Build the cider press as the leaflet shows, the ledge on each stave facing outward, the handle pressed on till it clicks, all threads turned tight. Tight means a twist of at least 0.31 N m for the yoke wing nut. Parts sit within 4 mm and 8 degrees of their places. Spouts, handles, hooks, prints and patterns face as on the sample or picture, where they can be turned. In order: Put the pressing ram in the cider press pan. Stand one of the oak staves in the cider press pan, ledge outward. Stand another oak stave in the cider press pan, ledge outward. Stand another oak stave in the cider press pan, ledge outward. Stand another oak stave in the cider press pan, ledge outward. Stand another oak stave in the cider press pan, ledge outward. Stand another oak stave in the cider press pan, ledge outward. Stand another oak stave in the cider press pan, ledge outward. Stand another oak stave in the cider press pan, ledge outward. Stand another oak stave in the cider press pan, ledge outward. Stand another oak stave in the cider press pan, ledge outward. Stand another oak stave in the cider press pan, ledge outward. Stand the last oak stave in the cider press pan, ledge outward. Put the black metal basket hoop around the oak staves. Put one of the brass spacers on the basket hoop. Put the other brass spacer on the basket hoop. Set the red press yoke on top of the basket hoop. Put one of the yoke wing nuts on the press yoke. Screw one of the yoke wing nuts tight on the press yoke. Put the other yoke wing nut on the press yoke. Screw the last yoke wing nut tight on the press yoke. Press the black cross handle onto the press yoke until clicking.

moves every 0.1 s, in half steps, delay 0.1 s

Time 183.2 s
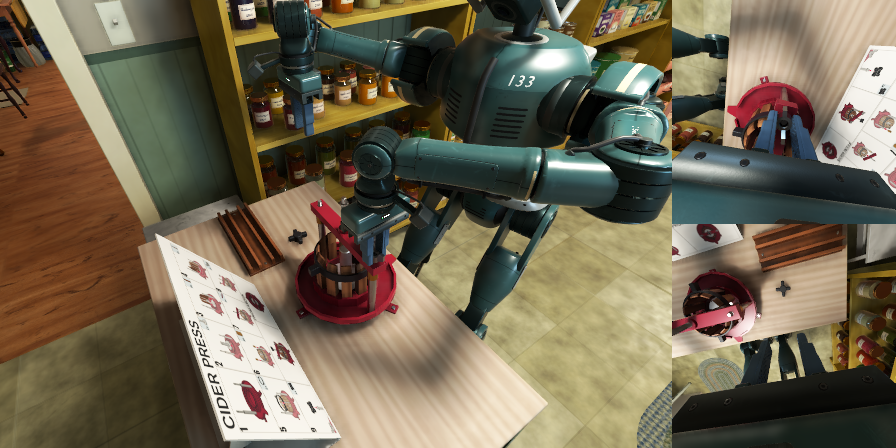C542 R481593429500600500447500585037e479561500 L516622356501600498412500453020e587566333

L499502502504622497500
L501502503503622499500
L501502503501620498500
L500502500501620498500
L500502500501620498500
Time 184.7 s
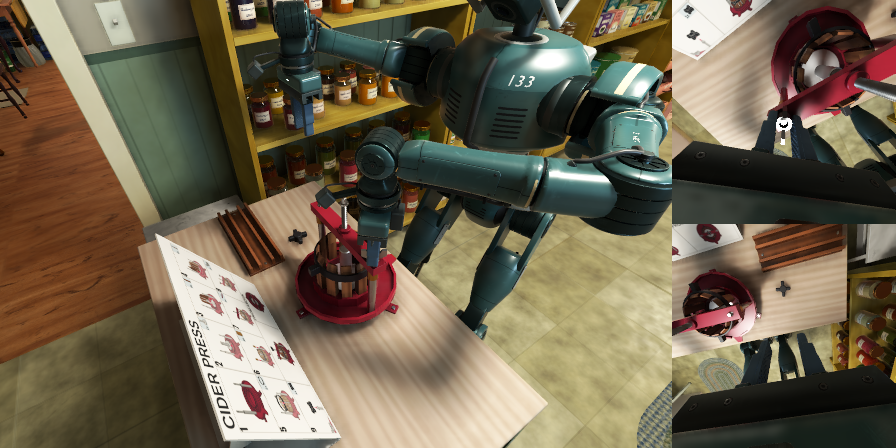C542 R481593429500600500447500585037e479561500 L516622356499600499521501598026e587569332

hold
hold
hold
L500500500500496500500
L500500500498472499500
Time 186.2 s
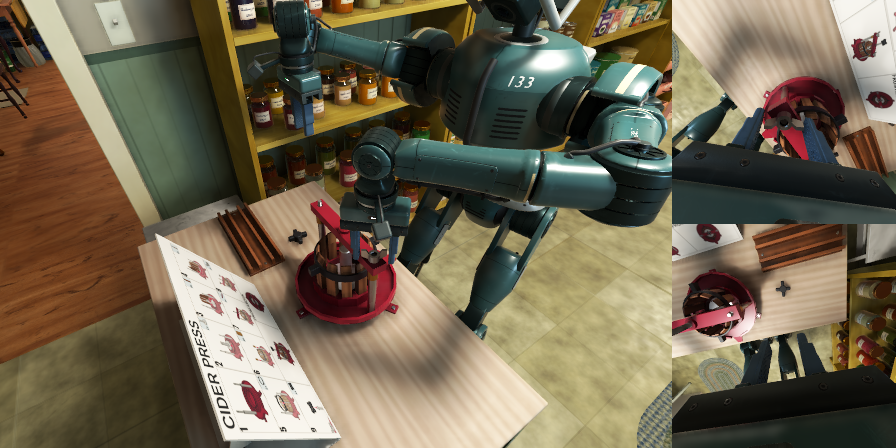C542 R481593429500600500447500585037e479561500 L516622356501600499401501511054e587567333

L500500500499380497500
L500500500500380500500
L500500500500380500500
L500500500500382500500e502486501
L499500502500380500500
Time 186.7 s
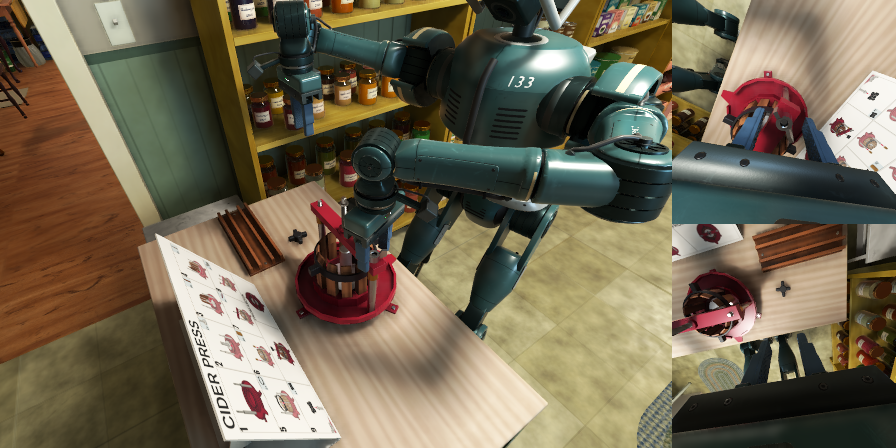C542 R481593429500600500447500585037e479561500 L516622356501600501444501417054e587565333

L499500502498380499500
L500500500499382497500
L500500500501382498500
L500498500500382500500
L500498500498380499500
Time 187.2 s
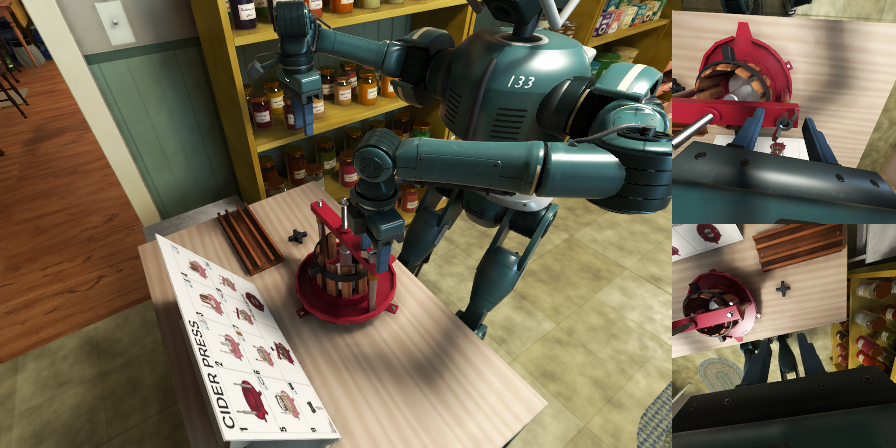C542 R481593429500600500447500585037e479561500 L516622356500600502547502412054e587562333

L500500500498380499500e503480504
L500500500500380500500
L498500499500382500500
L500500500500380500500
L500500500501382498500
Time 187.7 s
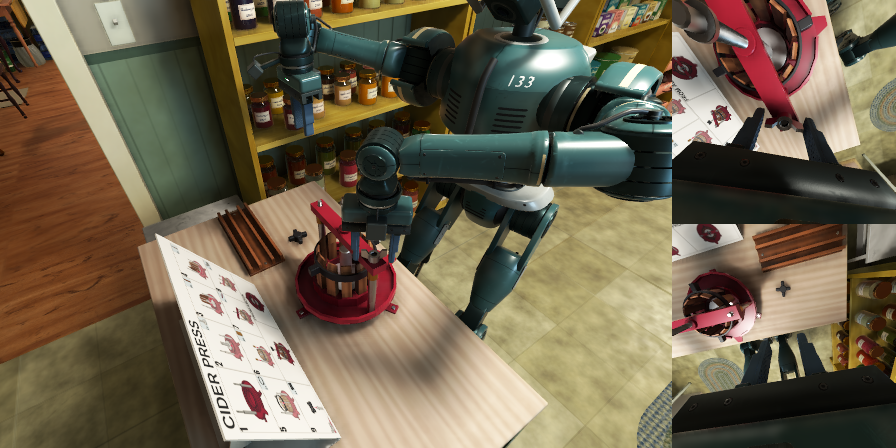C542 R481593429500600500447500585037e479561500 L516622356498600501600502500054e588558334

L500498500500382500500
L500500500498388499500e496476511
L500500500498428499500
L498500499500472500500
hold
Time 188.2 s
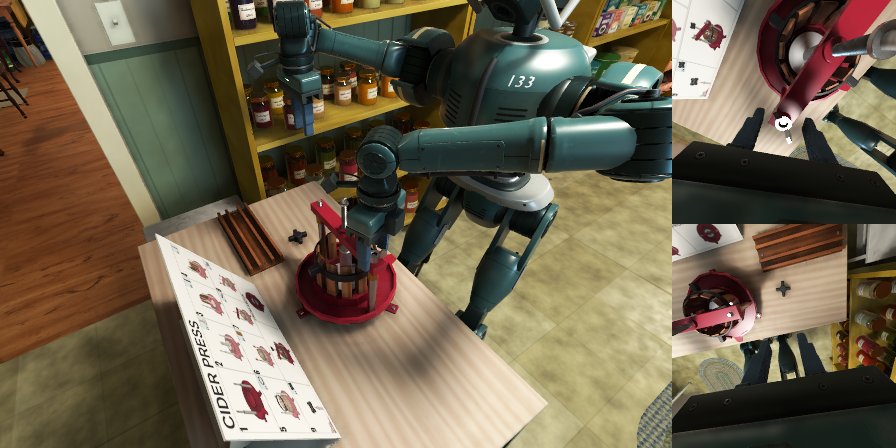C542 R481593429500600500447500585037e479561500 L516622356498600499559502581054e587553336

hold
L502500501500500500460
L502500501500500500460
L500500500500500500460
L498498499500500500460
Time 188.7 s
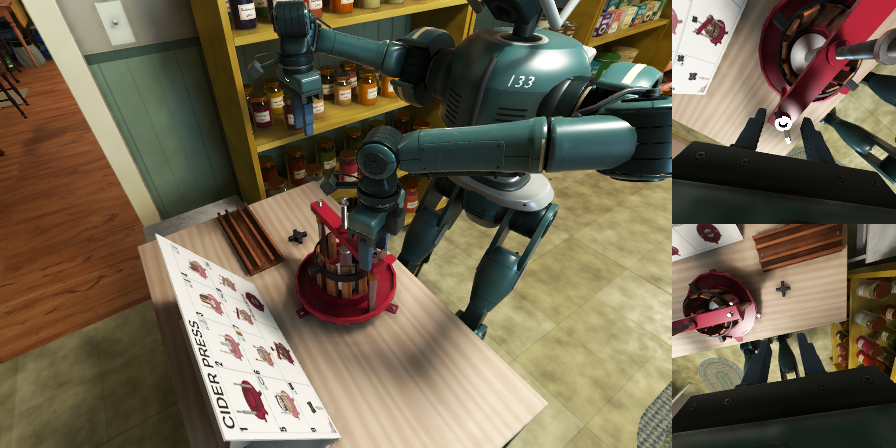C542 R481593429500600500447500585037e479561500 L516622356498600499557502582044e588553336

L500500500501500498465
L500500500
hold
hold
L500500500500506500500
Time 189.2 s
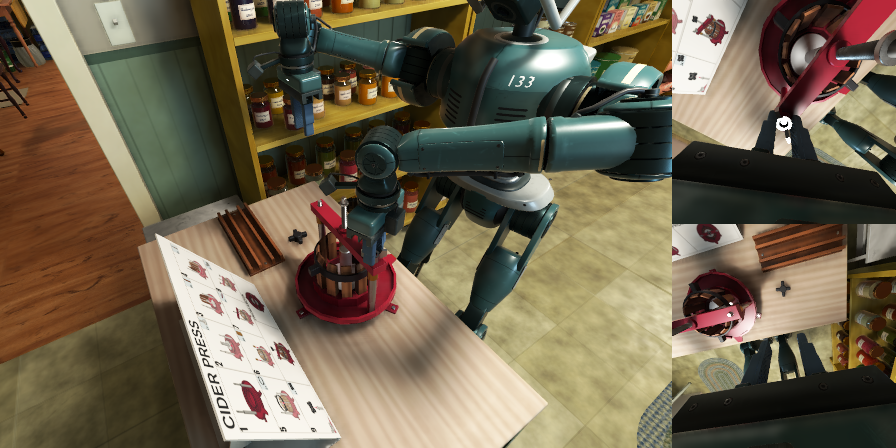C542 R481593429500600500447500585037e479561500 L516622356499600499557501582020e587554336

L500500500500530500500
L500500500500558500500
L500500500500588500500
L500500500502608501500
L500500500502618501500
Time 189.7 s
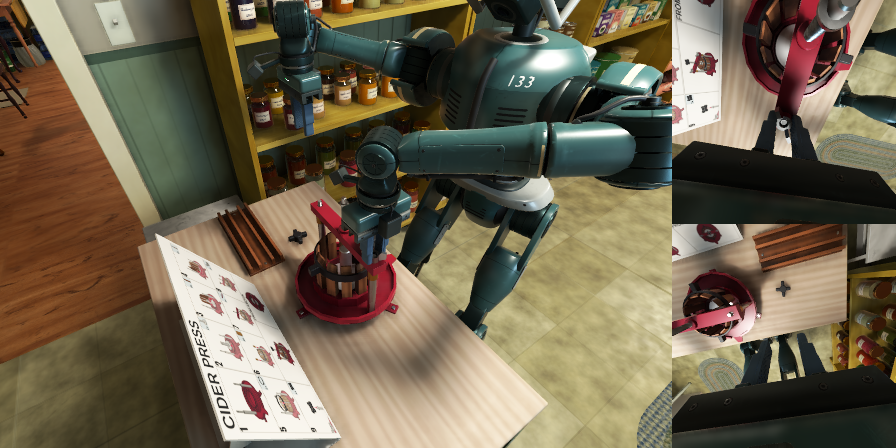C542 R481593429500600500447500585037e479561500 L516622356499600500589501546020e588555335

L500500500502620501500
L500500500502620501500
L500500500502620501500
L500500500502618501500
L500500500502620501500
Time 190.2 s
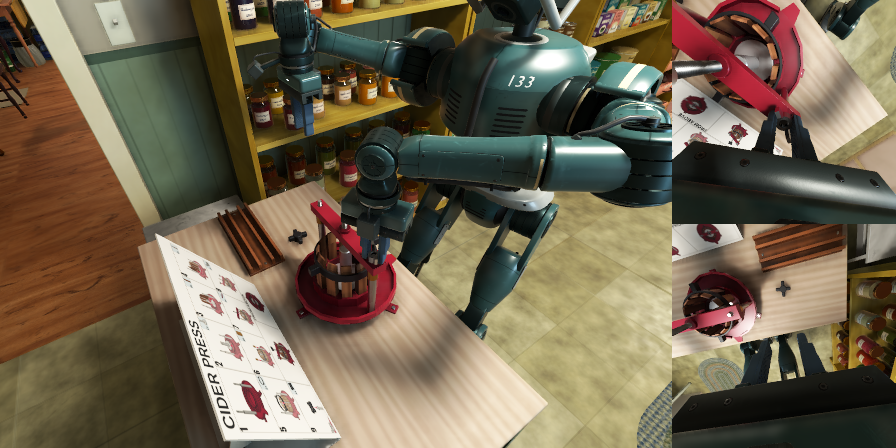C542 R481593429500600500447500585037e479561500 L516622356499600501583501444020e588560333

L500500500502620501500e498508499
L499500502502620501500
L499500502503622499500
L499500502503622499500
L499500502503620499500
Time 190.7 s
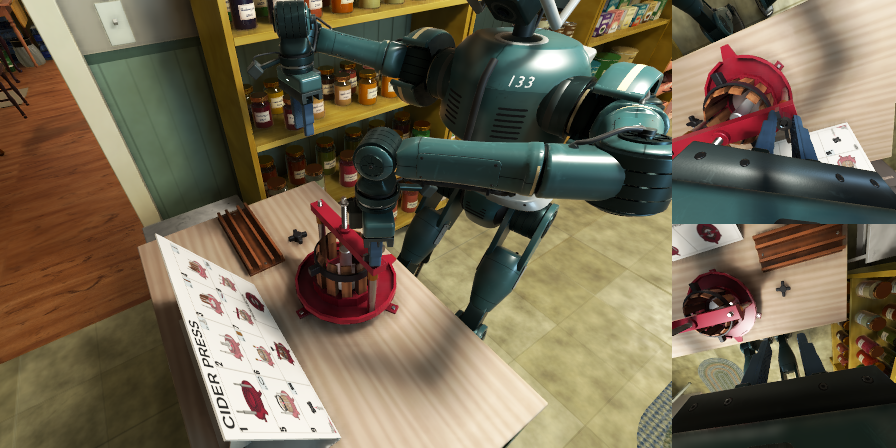C542 R481593429500600500447500585037e479561500 L516622356501600500478500403020e587564333

L499500502503620499500
L499500502503620499500
L499500502503620499500
L499500502503620499500
L499500502503620499500e497502501
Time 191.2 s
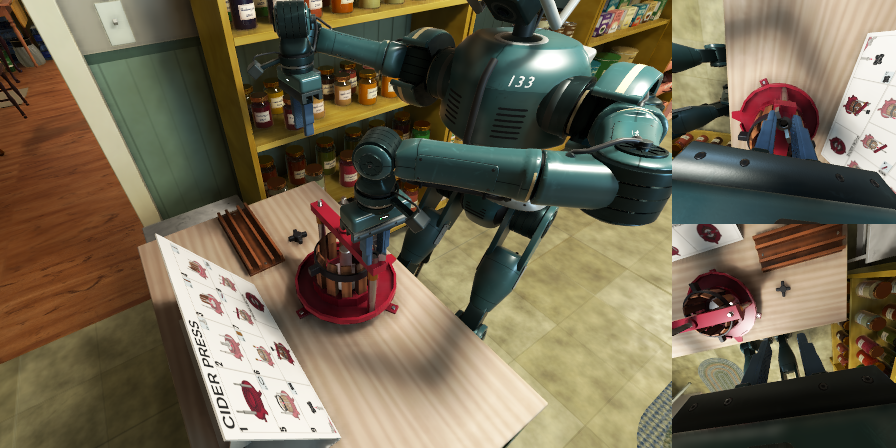C542 R481593429500600500447500585037e479561500 L516622356501600499407500464020e587566333

L499502502501620498500
L501502503501620498500
L501502503501620498500
L501502503501620498500
L501502503501620498500
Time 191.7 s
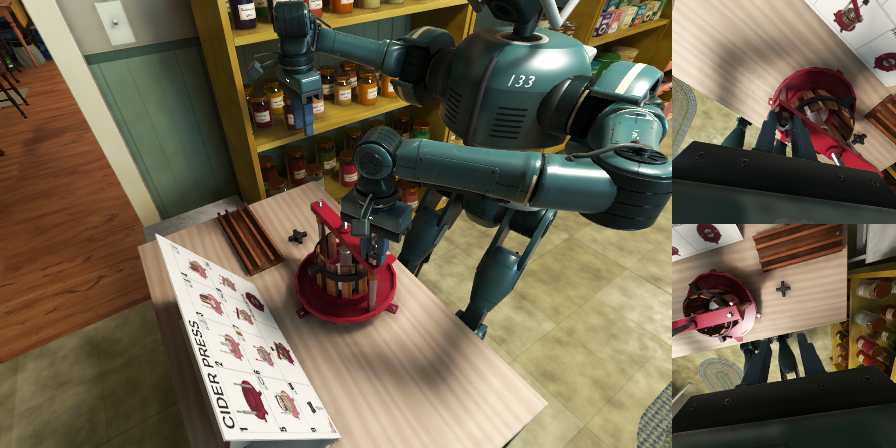C542 R481593429500600500447500585037e479561500 L516622356500600498424501565020e587568332

L502502501501620498500
L502502501500620500500
L502502501500612500500
L502502501500572500500
L500502500500528500500
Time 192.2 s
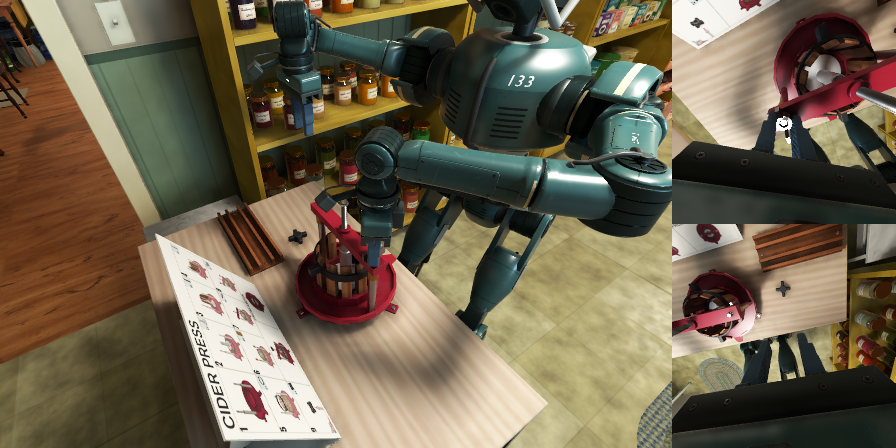C542 R481593429500600500447500585037e479561500 L516622356499600499517502599020e587570332

hold
hold
L500500500500500500534
hold
hold
L500500500
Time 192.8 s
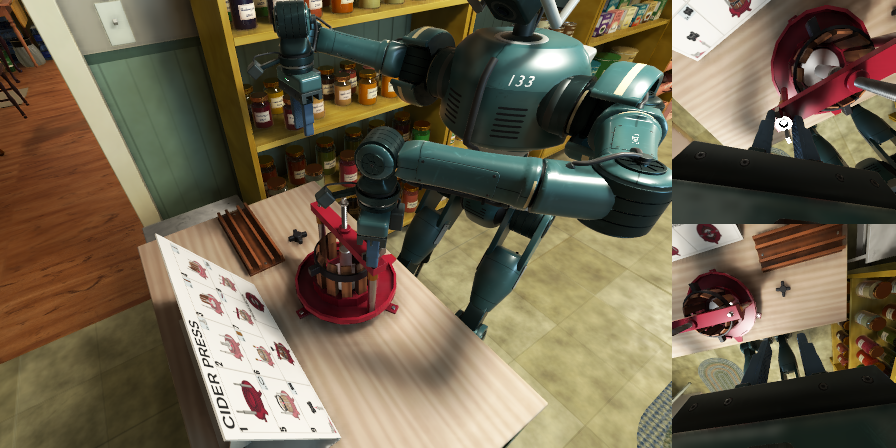C542 R481593429500600500447500585037e479561500 L516622356499600499522502598029e587570332

hold
hold
L501500498500496500500
L501500498500470500500
L500500500500440500500
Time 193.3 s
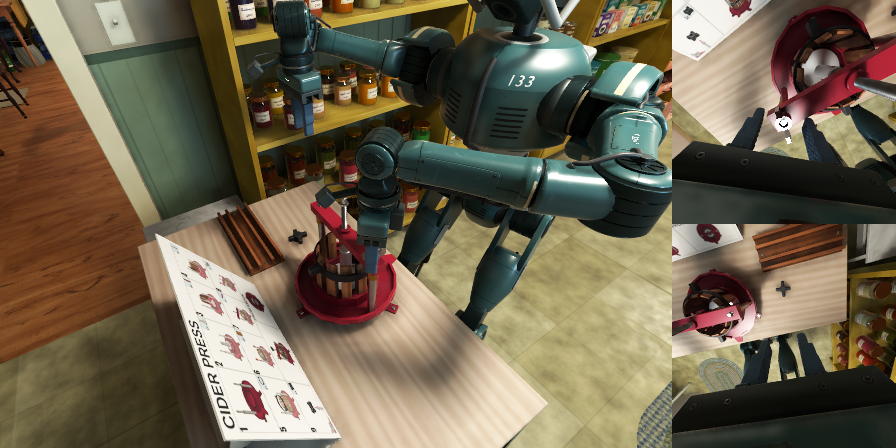C542 R481593429500600500447500585037e479561500 L516622356499600499521502598054e587570332

L499500502500412500500e495488504
L500500500501392498500
L501500498501382498500
L502498501498380499500
L502498501498380499500
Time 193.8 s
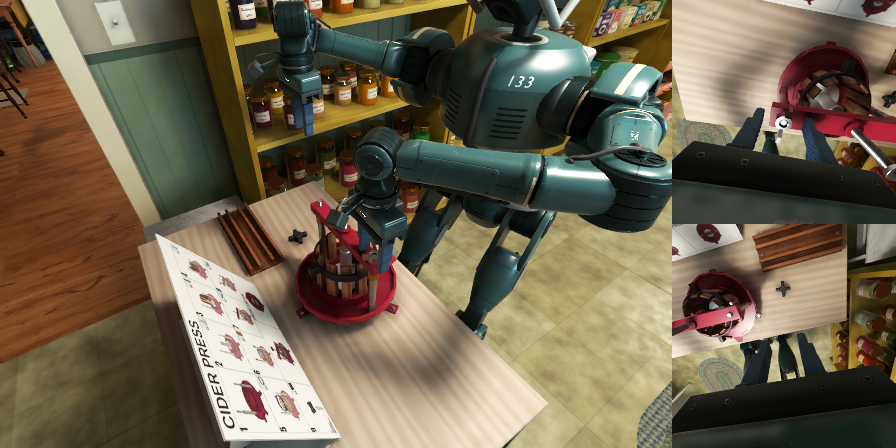C542 R481593429500600500447500585037e479561500 L516622356500600499444501583054e587568332

L500500500500380500500
L500502500500378500500
L500500500501380498500
L502500501501380498500e499490502
L500500500500380500500
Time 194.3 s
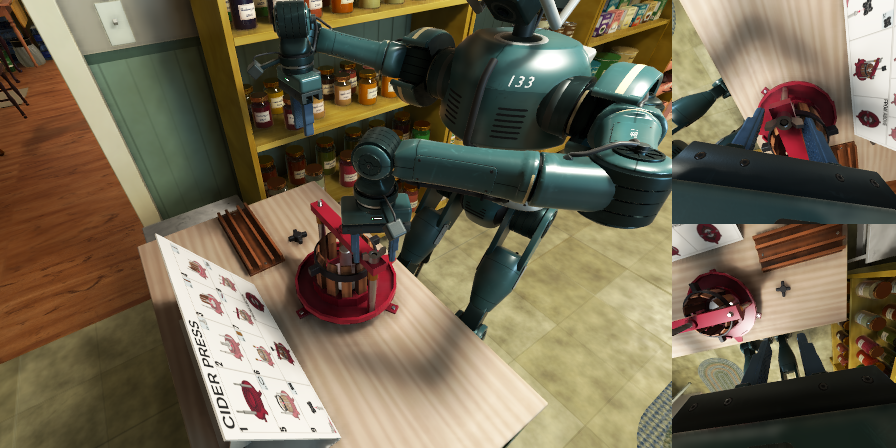C542 R481593429500600500447500585037e479561500 L516622356502600499401502489054e586567333

L499498502498378499500
L499498502498380499500
L500500500500380500500
L500500500500380500500e504484500
L500500500500380500500
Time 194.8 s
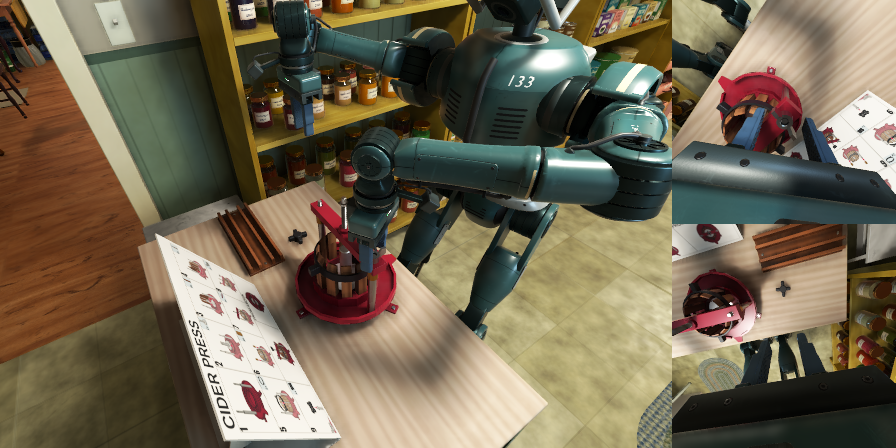C542 R481593429500600500447500585037e479561500 L516622356501600501464501407054e587565333

L499498502498380499500
L500500500501378498500
L500500500500380500500
L501500498498380499500
L500500500498380499500
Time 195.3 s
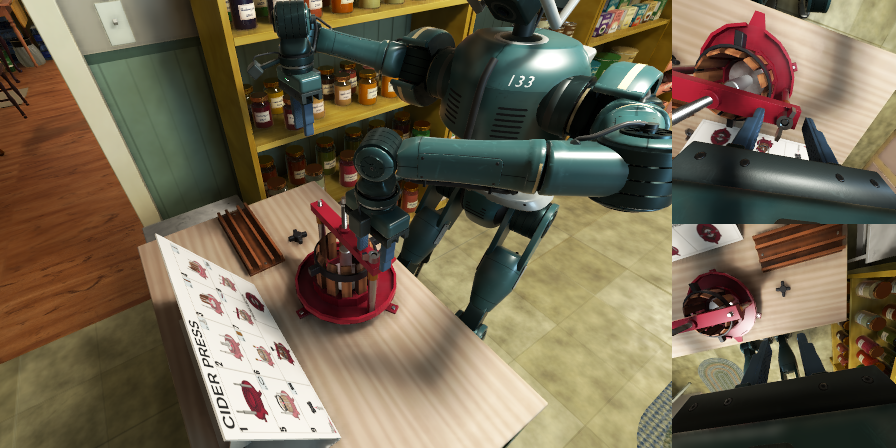C542 R481593429500600500447500585037e479561500 L516622356500600502566502425054e588561333

L497500501500380500500
L500500500500380500500
L500498500500380500500e501476507
L500500500501378498500
L500500500501380498500
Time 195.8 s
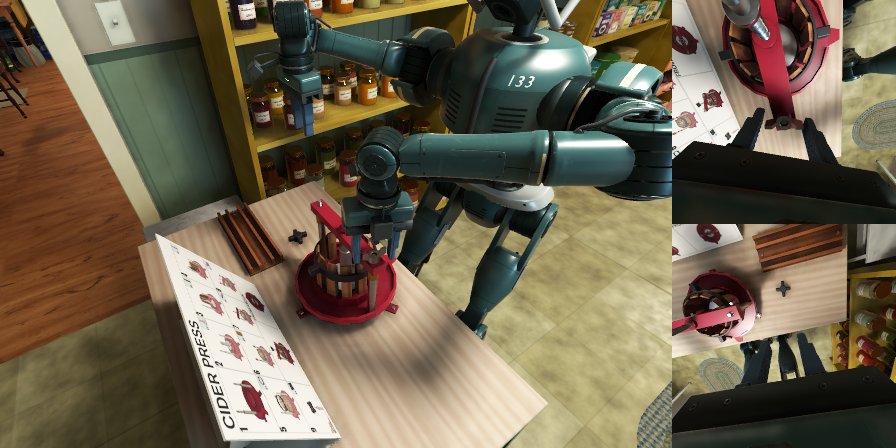C542 R481593429500600500447500585037e479561500 L516622356498600500597502524054e588557334

L500500500500388500500
L500498500500428500500
hold
hold
hold
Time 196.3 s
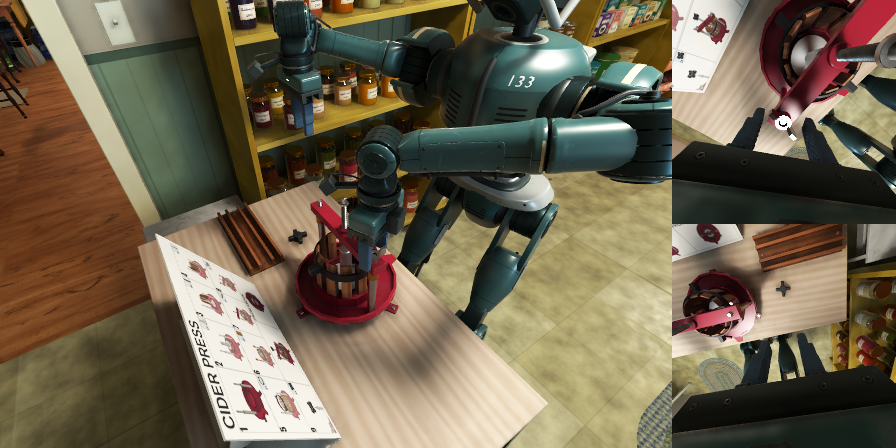C542 R481593429500600500447500585037e479561500 L516622356498600500554501584054e588554335

L501500498500500500460
L500500500500500500460
L500500500500500500460
L500500500500500500461
hold
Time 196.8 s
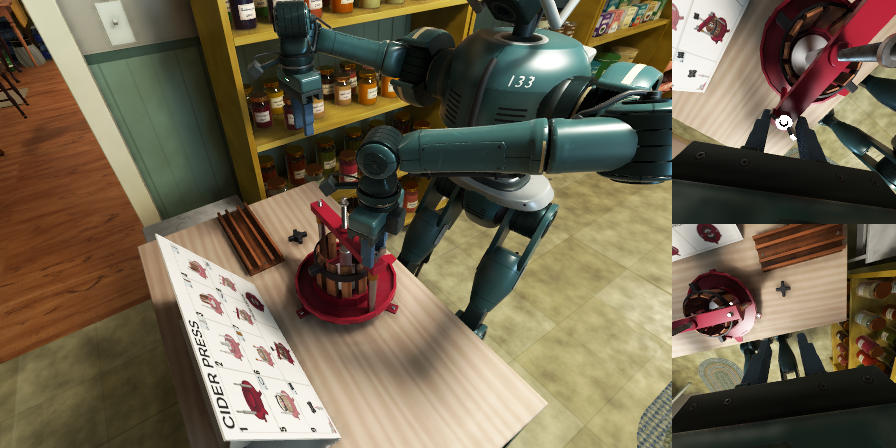C542 R481593429500600500447500585037e479561500 L516622356498600499554501584030e588554335

hold
hold
hold
L500500500500514500500
L500500500500540500500
L500500500500568500500
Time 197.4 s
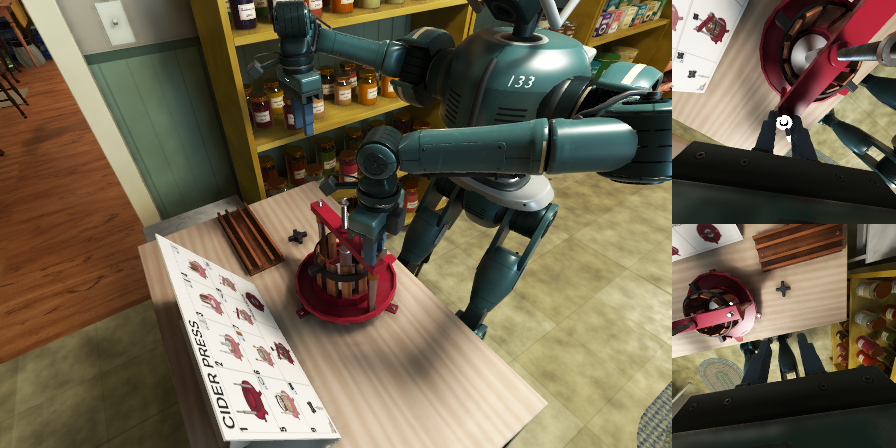C542 R481593429500600500447500585037e479561500 L516622356498600500560501580020e588555335

L499500502499590502500
L499500502499602502500
L499500502499608502500
L499500502501608503500
L499500502501608503500
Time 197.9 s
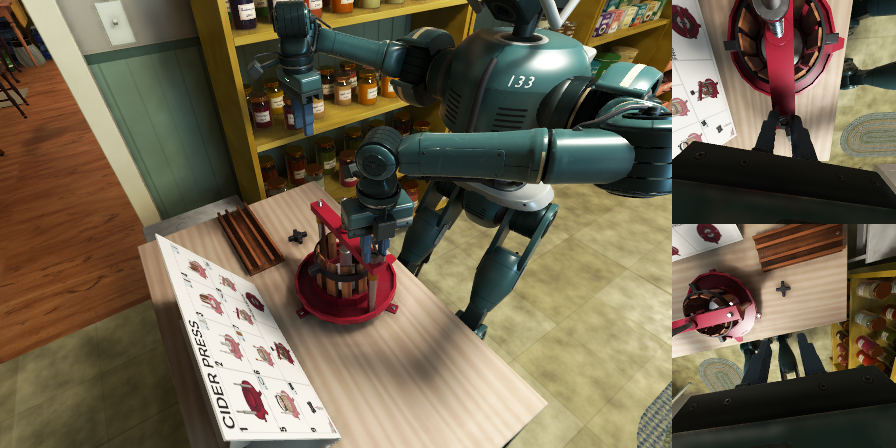C542 R481593429500600500447500585037e479561500 L516622356499600500599501517020e588558334

L499500502501608503500
L499500502502608501500
L499500502502608501500e501508498
L499500502503610502500
L499500502503608502500
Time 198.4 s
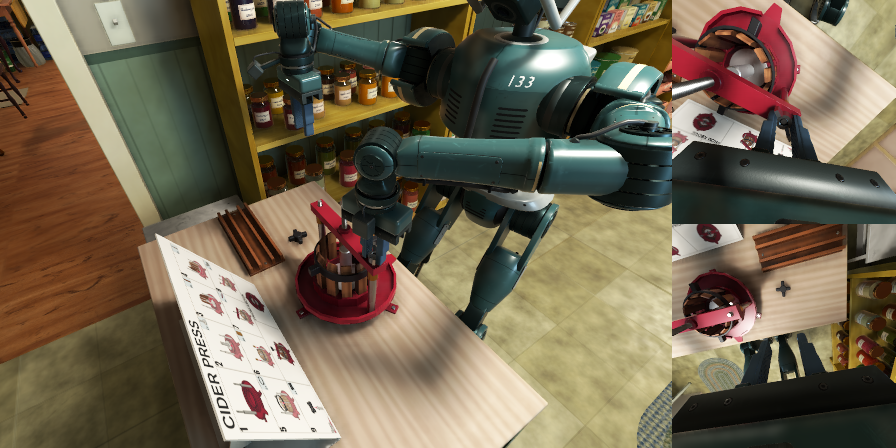C542 R481593429500600500447500585037e479561500 L516622356500600501569500428020e587561333

L499500502503610502500
L499500502503610502500
L499500502504608500500
L499500502504608500500
L499500502504608500500
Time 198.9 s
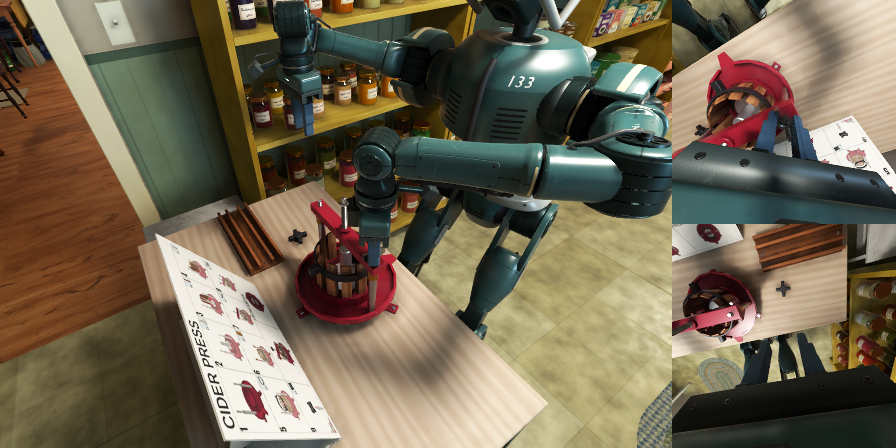C542 R481593429500600500447500585037e479561500 L516622356501600500469500405020e587565333

L499500502503600499500
L499500502503586499500e500502500
L500500500504576497500
L500502500504572497500
L500502500504564497500
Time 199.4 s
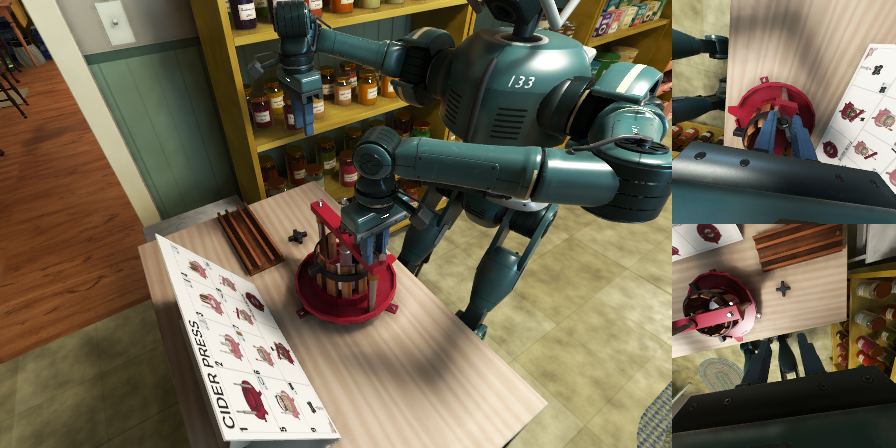C542 R481593429500600500447500585037e479561500 L516622356501600499411500455020e587566333

L500500500500490500500
hold
hold
hold
hold
R500500500500500500504 L501500498500496500517
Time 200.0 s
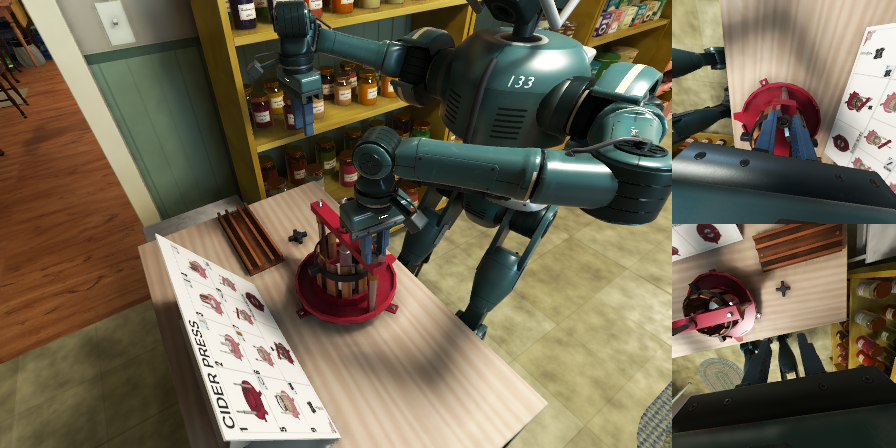C542 R481593429500600500447500585037e479561500 L516622356501600499409500458019e587566333

hold
hold
hold
L500498500
R497494498500504500500 L503482499
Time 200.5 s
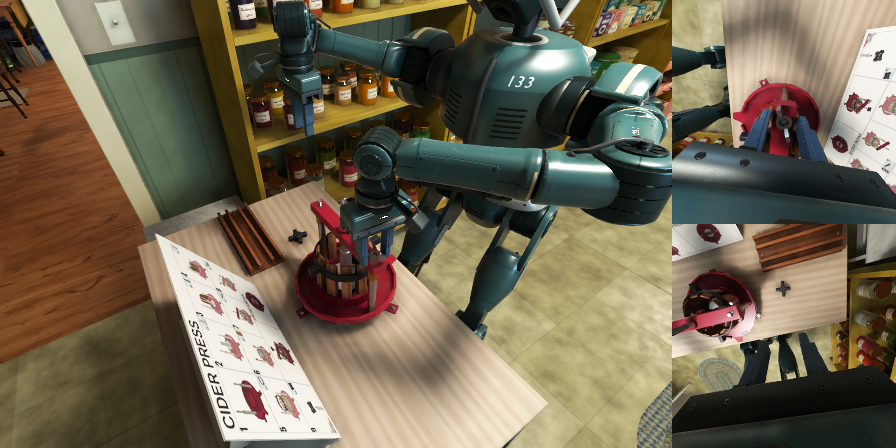C542 R481593429500600500447500585041e479561500 L516622356501600499410500457036e587566332

R492494493501512498500 L510462494
R483508486503530495500 L536448481
R471528474505546491500 L564442467
R461548464504564489500 L586442457
R452564459502578488500 L601446451
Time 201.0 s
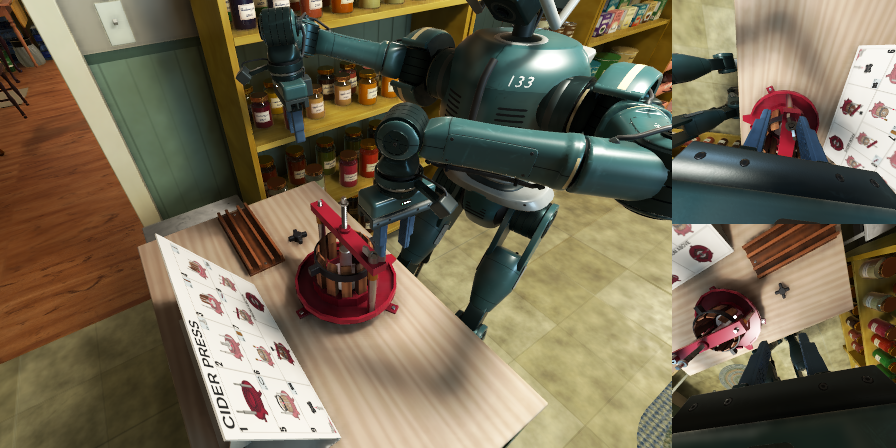C542 R477596425505600502470500595041e478561496 L526611351500600499410500456036e594562329

R446574453501586487500 L607452448
R445578451497586485500e492522473 L609458449e610488475
R443580450494588485500 L610458447e613492483
R442580449493588487500 L609460449e611496491
R440582448491588488500 L602464450
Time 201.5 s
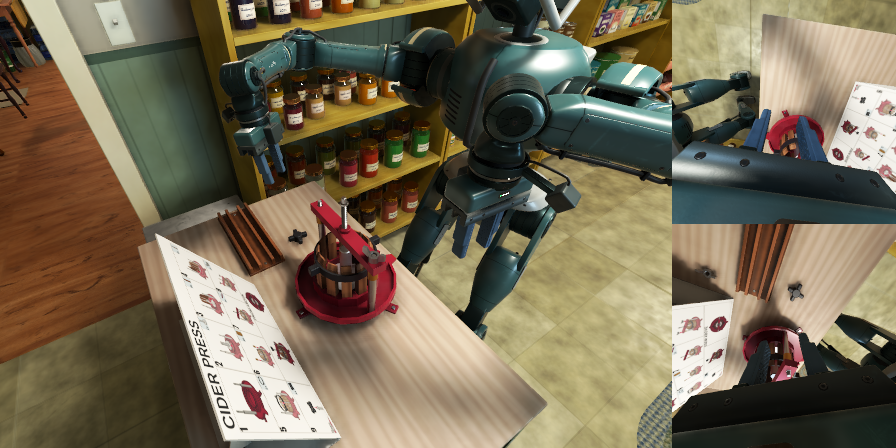C542 R462615413518598491546499589041e476567489 L554599338500600499410500456036e622558321

R438582447487588490500 L589470456501500498500
R436580446486590492500 L567478467
R436580446485590494500 L544484479
R434580447483588497500 L522492489500500500500
R433582448482588499500
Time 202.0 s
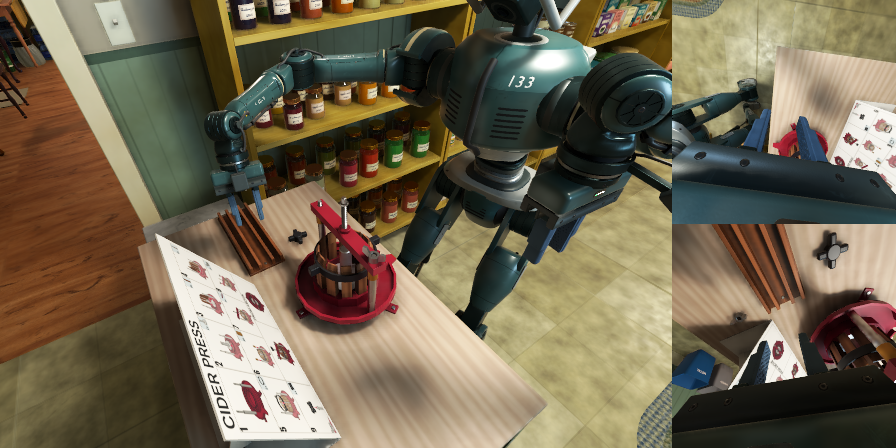C542 R446636399510594469596499528041e475577483 L572592329500600500410500456036e642560322

R430580449481588501500
R432576450482586504500
R439568457484578507500e503524449
R447558463487568507500e506518444
R460542473490550506500
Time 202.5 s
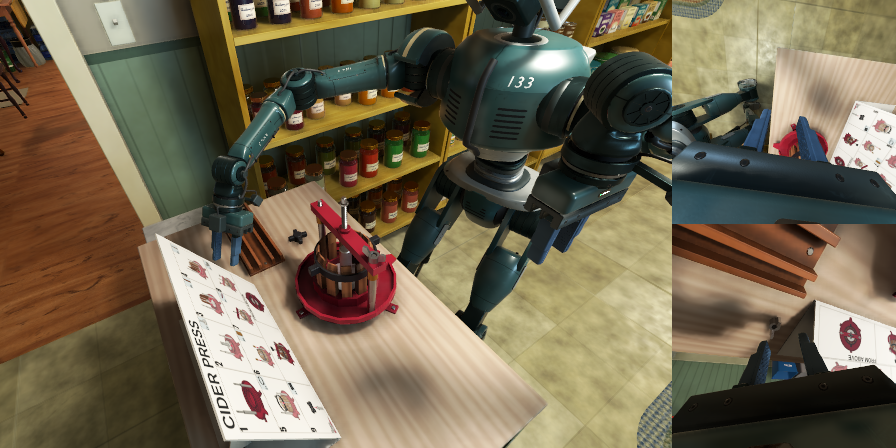C542 R429657387480589459589500455041e476586473 L572592329500600500410500456036e643560322

R473528483494534506500
R487512490497518505500
R496504495
hold
hold
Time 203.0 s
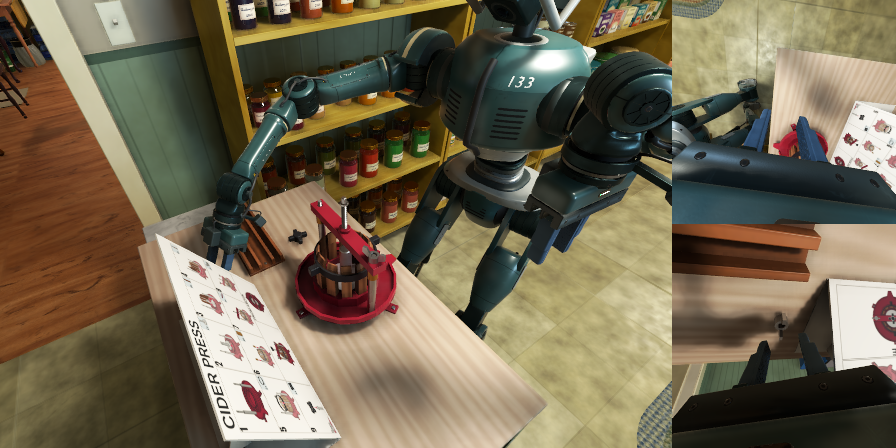C542 R424662384468587461577500437041e477588465 L572592329500600500410500456036e643560322

R500518500
R500536500
R500546500
R500540500500498500500
R500526500
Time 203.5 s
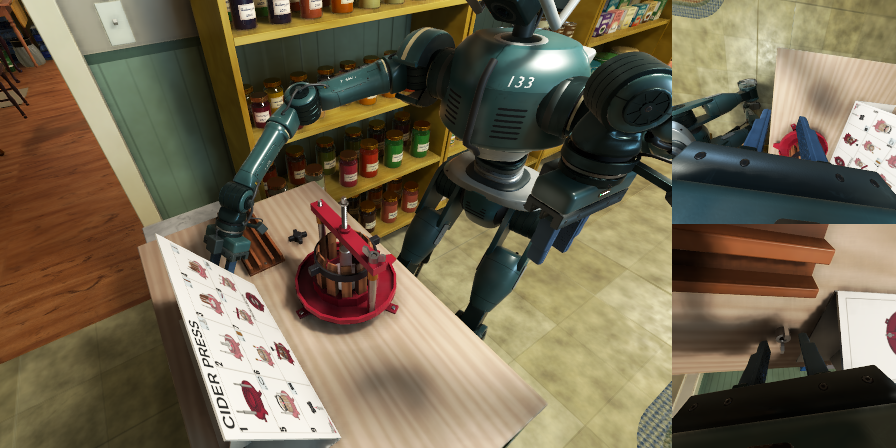C542 R424669384468587461578500437041e478592463 L572592329500600500410500456036e643560322

hold
R500500500
hold
R499500502500500500460
hold
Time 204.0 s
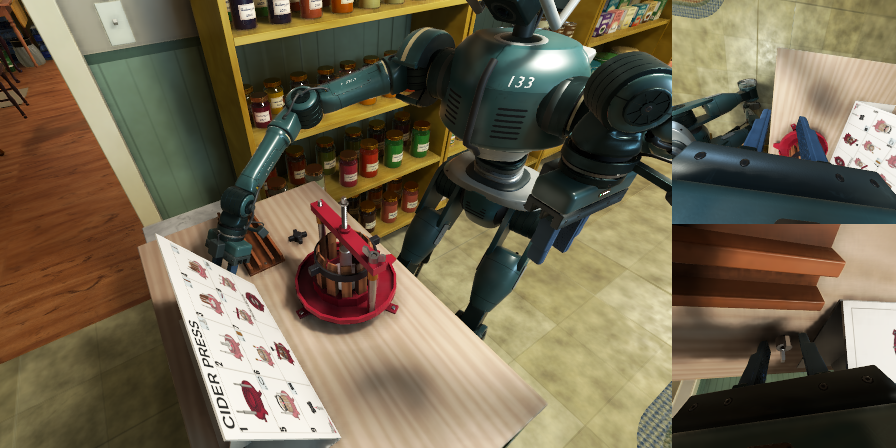C542 R424671384469587461578500438041e479594462 L572592329500600500410500456036e643560322

hold
hold
R500500500
hold
R500496500
R500480500
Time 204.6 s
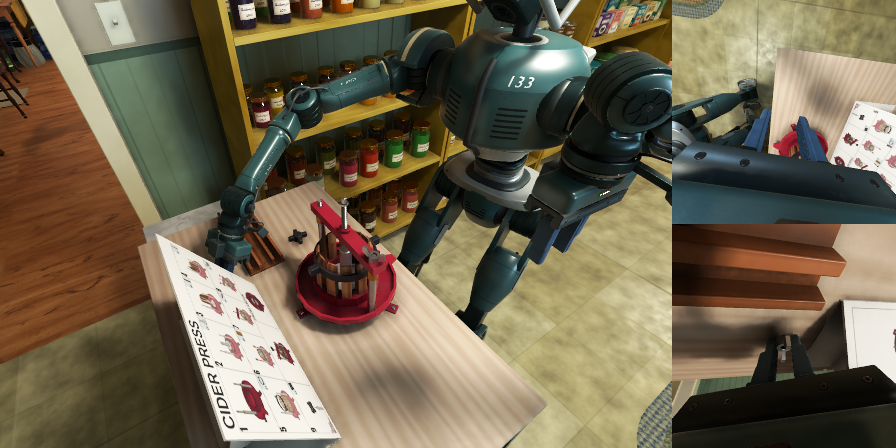C542 R424671384469587461578500438020e479594462 L572592329500600500410500456036e643560322

R500460500
R501432498
R503408499
R511392501501494498500
R522384506501488498500
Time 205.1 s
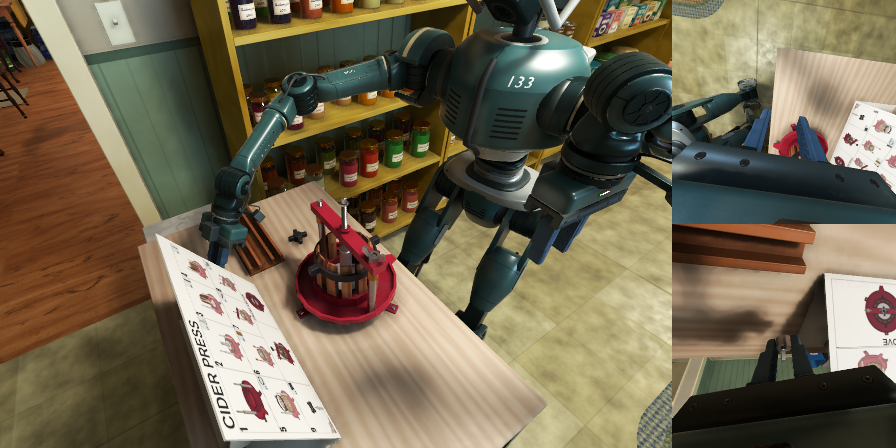C542 R424655384469587461578500438020e477587467 L572592329500600500410500456036e643560322

R539386508500480500500
R553392512500474500500
R572404515501466498500
R588416520499456497500e502460561
R604434524499448497500e504474562
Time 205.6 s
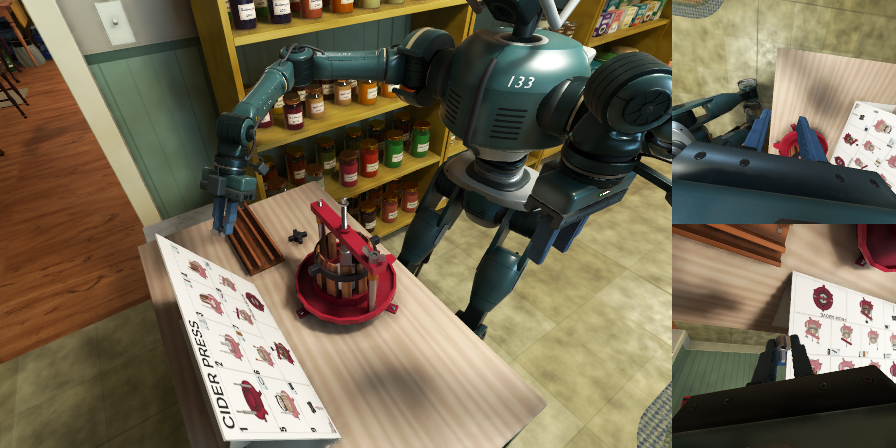C542 R438627387479587455591500457020e475574480 L572592329500600500410500456036e643560322

R613450527501444498500e506486559
R619462528501442498500e506494550
R622470528501440498500e507498545
R621474529499440497500e506496533
R617480529499444497500e505500524
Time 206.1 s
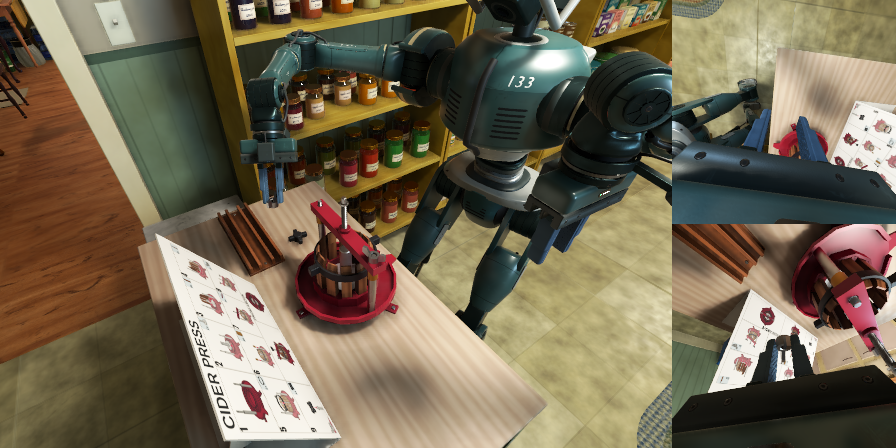C542 R471614395506587451599500512020e477569496 L572592329500600500410500456036e643560322

R600488526501452498500e504504518
R578498521501462498500e502504513
R549510511501474498500
R525516505500486500500
hold
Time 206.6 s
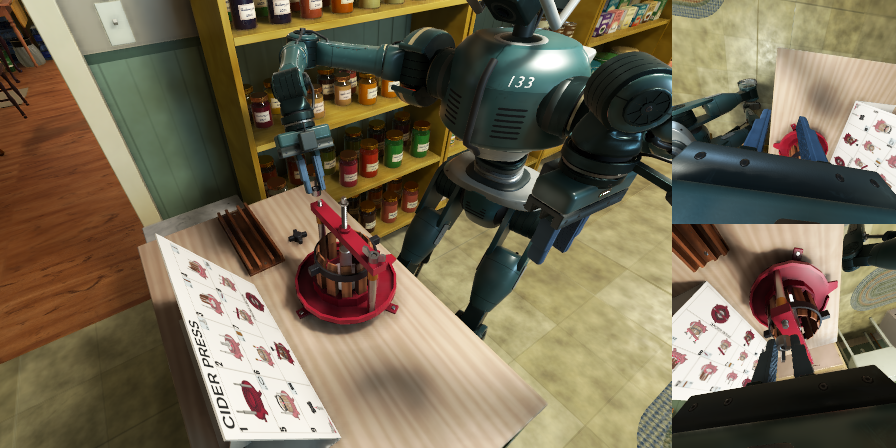C542 R488614399520587455591500540020e478570499 L572592329500600500410500456036e643560322

R502504501
hold
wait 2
R500504500
R500510500
R500512500
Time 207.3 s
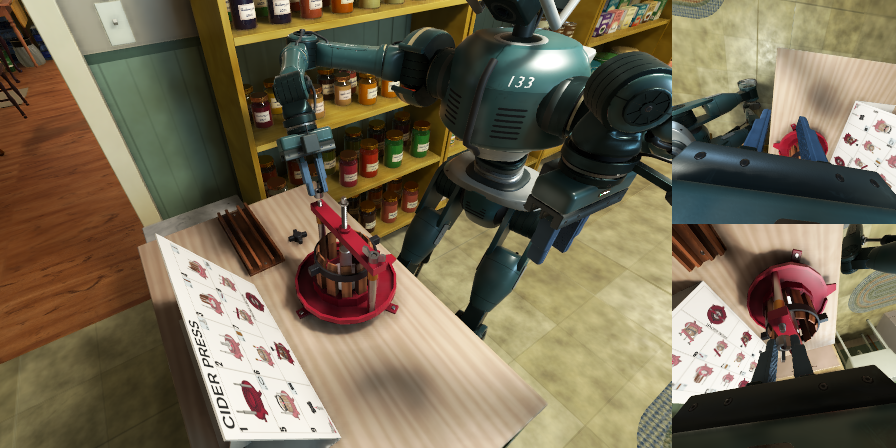C542 R489616399520587455591500541020e477570499 L572592329500600500410500456036e643560322

R500512500
R502512501
R502512501
R502512501
R500512500
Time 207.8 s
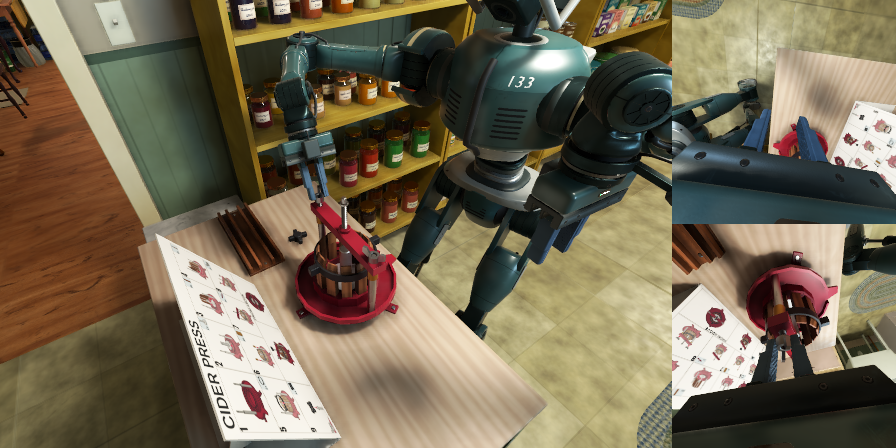C542 R489619399520587455591500541020e477571499 L572592329500600500410500456036e643560322

R500512500
R500510500
R500508500
R500506500501500498500
hold
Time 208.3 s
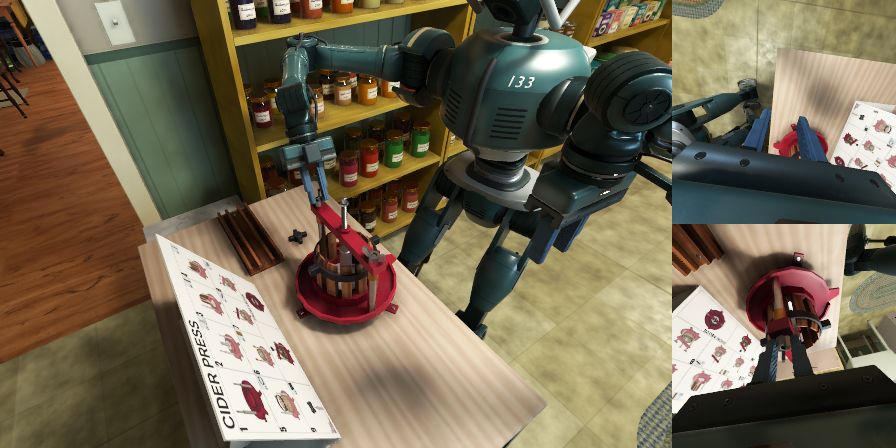C542 R489621399520587455591500541019e477572499 L572592329500600500410500456036e643560322

hold
R500500500500500500500
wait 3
R498500499500500500535
hold
hold
